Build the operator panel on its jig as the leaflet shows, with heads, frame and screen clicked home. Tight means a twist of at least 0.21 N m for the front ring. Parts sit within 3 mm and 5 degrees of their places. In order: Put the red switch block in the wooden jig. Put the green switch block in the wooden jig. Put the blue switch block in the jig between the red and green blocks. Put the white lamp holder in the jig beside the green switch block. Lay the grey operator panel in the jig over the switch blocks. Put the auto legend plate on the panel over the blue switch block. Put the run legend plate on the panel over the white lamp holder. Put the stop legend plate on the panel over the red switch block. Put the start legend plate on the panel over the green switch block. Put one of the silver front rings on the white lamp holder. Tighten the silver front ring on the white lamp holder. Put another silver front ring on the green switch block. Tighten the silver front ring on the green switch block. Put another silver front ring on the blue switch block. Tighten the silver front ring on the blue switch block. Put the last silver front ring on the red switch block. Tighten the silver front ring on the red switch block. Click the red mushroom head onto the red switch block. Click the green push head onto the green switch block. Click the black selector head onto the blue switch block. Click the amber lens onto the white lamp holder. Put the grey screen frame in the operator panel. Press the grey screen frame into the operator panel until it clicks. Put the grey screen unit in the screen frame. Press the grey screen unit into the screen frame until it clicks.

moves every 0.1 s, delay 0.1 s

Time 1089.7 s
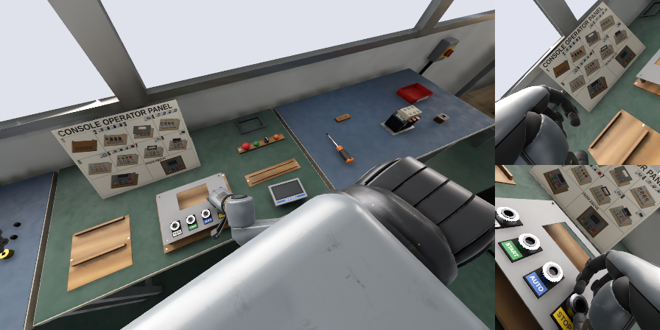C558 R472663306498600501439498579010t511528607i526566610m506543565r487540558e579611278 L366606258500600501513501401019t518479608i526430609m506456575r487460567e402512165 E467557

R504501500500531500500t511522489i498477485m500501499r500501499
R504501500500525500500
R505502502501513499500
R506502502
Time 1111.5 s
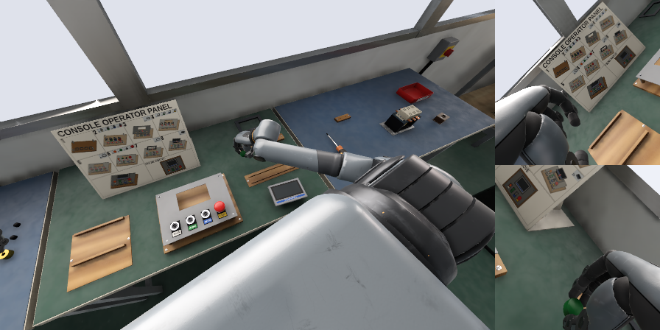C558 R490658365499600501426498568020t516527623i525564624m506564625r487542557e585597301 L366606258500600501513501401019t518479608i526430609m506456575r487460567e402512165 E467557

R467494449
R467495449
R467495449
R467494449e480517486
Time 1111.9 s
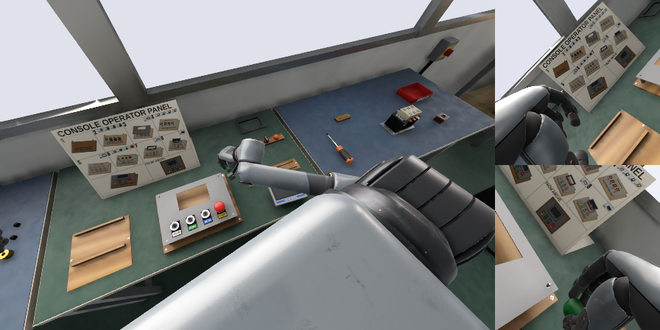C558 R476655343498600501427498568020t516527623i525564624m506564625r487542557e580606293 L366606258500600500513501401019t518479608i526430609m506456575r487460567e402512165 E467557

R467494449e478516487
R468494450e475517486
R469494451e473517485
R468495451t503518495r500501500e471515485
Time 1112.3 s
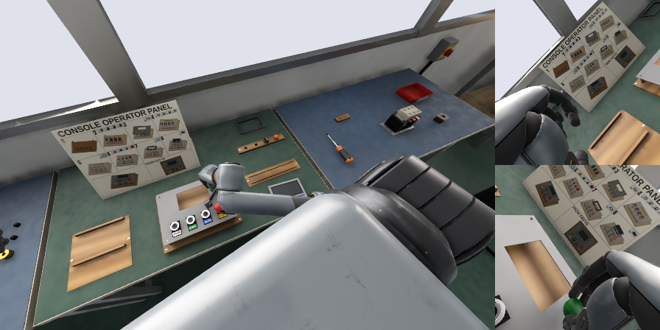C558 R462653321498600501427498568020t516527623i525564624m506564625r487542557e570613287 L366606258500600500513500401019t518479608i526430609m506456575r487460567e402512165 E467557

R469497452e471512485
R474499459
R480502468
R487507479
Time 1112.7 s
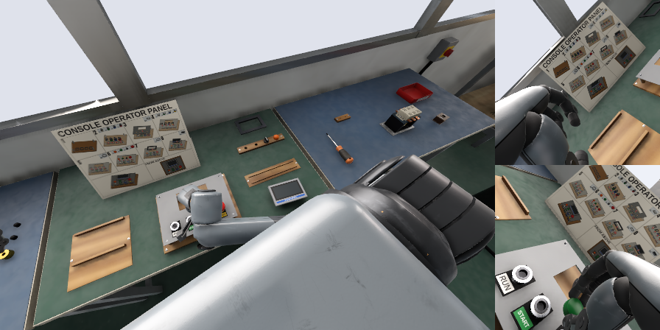C558 R449651301498600501427498568020t517527623i525564624m506564625r486543557e558619280 L366606258500600501513501401019t518479608i526430609m506456575r487460567e402512165 E467557

R493509488
R498506496
R500502499
hold
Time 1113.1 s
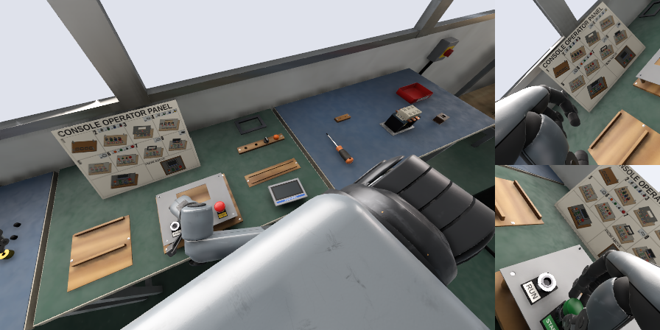C558 R445654295498600501427498568020t517527623i525564624m506564624r486543557e554620277 L366606258500600501513501401019t518479608i526430609m506456575r487460567e402512165 E467557

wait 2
R500500500
R500501500
R500502501
R501502501501499500500
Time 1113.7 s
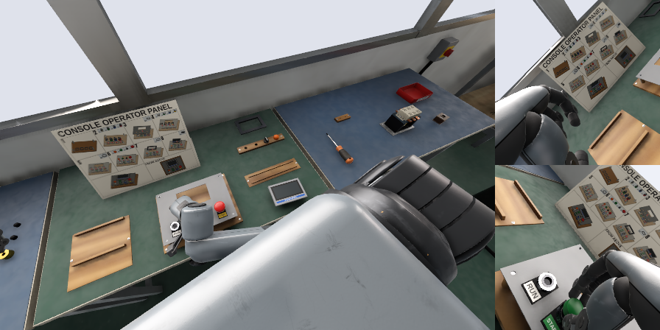C558 R445654295498600501427498568020t517527623i525564624m506564624r486543557e554620277 L366606258500600501513501401019t518479608i526430609m506456575r487460567e402512165 E467557

R501502501
R500503500
R500503500
R500503500
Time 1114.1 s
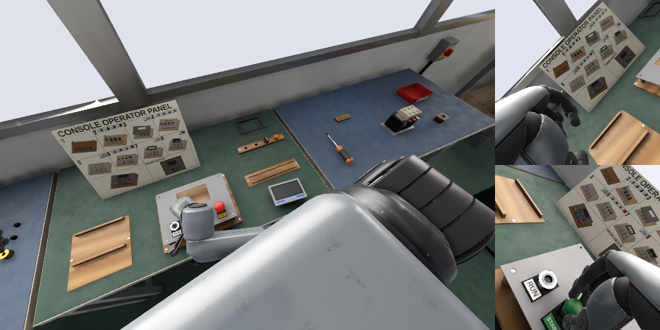C558 R446655295498600502426498567020t517527623i525563624m506563624r486543557e554620278 L366606258500600501513501401019t518479608i526430609m506456575r487460567e402512165 E467557

R500505500
R500505500
R500506500
R500506500
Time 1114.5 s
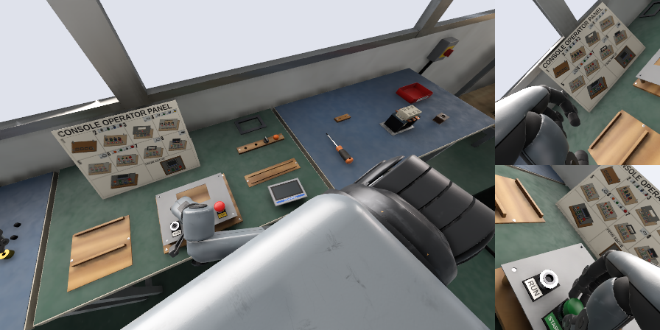C558 R445656295498600502426497567020t517527623i525563624m506563624r486543557e554620278 L366606258500600501513501401019t518479608i526430609m506456575r487460567e402512165 E467557

hold
hold
hold
R500506500
R500508500
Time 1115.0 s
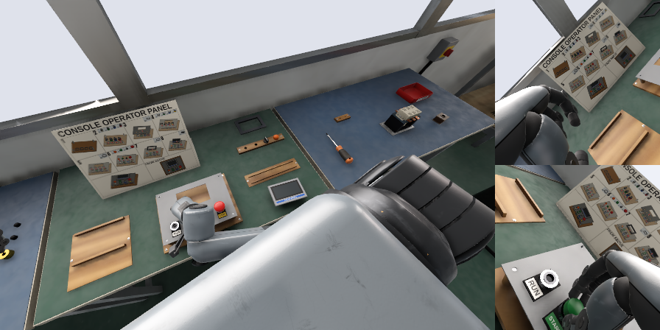C558 R445656295498600502426497567019t517527623i525563624m506563624r486543557e554620278 L366606258500600501513501401019t518479608i526430609m506456575r487460567e402512165 E467557

R500510500
R500512500
R500513501
hold
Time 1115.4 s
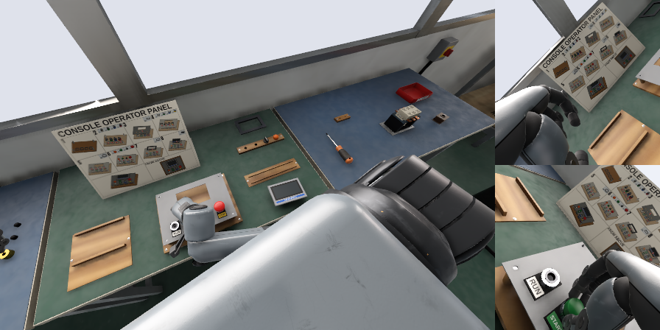C557 R445658295498600502426497567019t517527623i525563624m506563624r486543557e554620278 L366606258500600501513501401019t518479608i526430609m506456575r487460567e401512165 E467557

R501511500
hold
hold
R501506500
R501503500
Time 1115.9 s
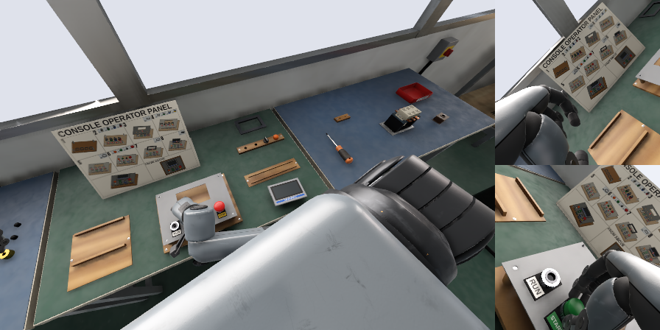C557 R445658295497600502426497567019t517527623i525563624m506563624r486543557e554620278 L366606258500600501513501401019t518479608i526430609m506456575r487460567e401512165 E467557

R500500500
R500498500
R500498500
R500498500
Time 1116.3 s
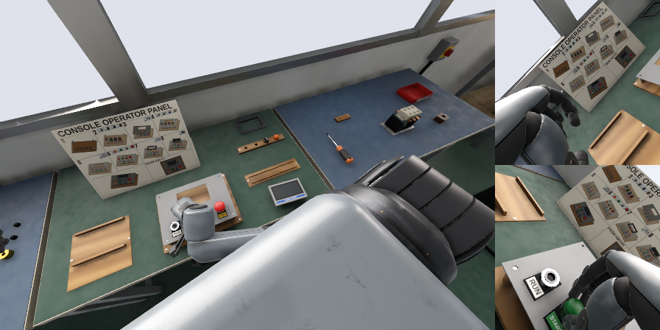C558 R446657295498600502426498567020t517527623i525563624m506563624r486543557e555620277 L366606258500600501513501401019t518479608i526430609m506456575r487460567e402512165 E467557

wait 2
R500500500t501509498i500495499m500495498
R500501500t500501500i500500501m500499500
Rt500499500i500501500m500501500
Rt500499500i500502500m500502500
Rt500498500i500502500m500502500
Rt500498500i500503500m500503500
R500501500t500495500i500505500m500507500r500499504
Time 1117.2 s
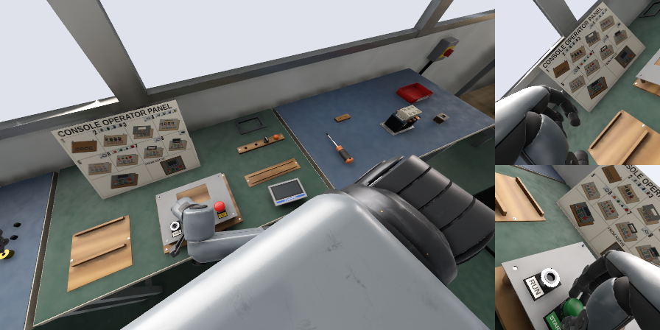C558 R446657295498600502426498567025t517524624i525566625m506566625r486543557e555620277 L366606258500600501513501401019t518479608i526430609m506456575r487460567e402512165 E467557

Rt500497500i500505500m500506500r500499505
Rt500499500r500499505
R500496500i500502500m500501500r500499505
R500490500r500499504
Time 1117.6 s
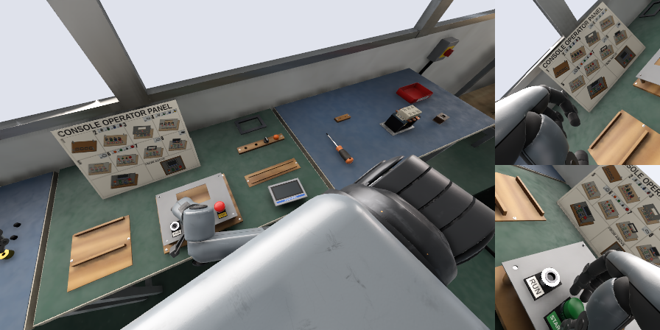C558 R446658295498600502426498567034t517521624i526571625m506572625r487542562e555620277 L366606258500600501513501401019t518479608i526430609m506456575r487460567e402512165 E467557

R504485505500498499500r500499503e502499508
R510484513500495499500r500499502e510496514
R518488524500492500500t500505500i500495500m500495500e521492519
R526493535499490500500e531486524
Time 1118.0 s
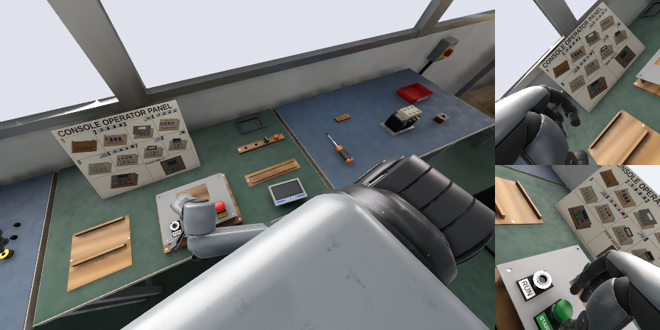C558 R448652297499600502424498564034t517521624i526572625m506572625r487540566e557619280 L366606258500600501513501401019t518479608i526430609m506456575r487460567e402512165 E467557

R532497543499487500500t500505500i500495500m500495500
R536500548500485500500t500504499m500498499
R538502550500485500500t500501500i500499500m500499500
R537503550500485500500t500504499i500498499m500497499
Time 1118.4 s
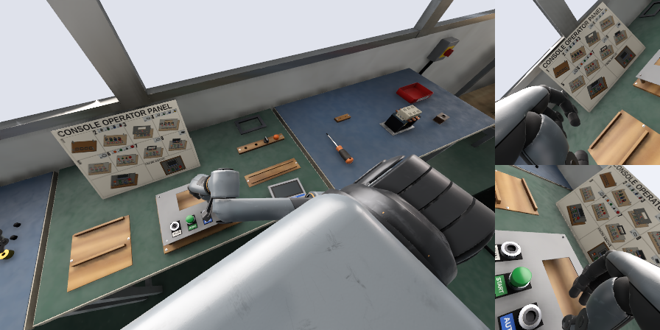C558 R461651315499600501413498549022t517527623i525566625m506567624r487540567e572610292 L366606258500600501513501401019t518479608i526430609m506456575r487460567e402512164 E467557

R537503551499484501500t501510498i500494499m500494499r500500497
R537503550499484500500t500499500i500501500m500501500r500500501
R538503550500485500500m500503501r500500501
R538503550500485500500m500503501
